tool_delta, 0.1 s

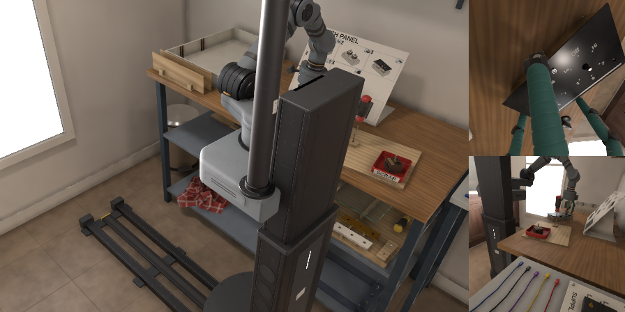R 301 847 1412, -11 99 -1, 16 0 -99, 126. Base. Camera 1745, 3 60 80, 100 -5 0

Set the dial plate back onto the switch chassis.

R500500502500499500492 B500500500
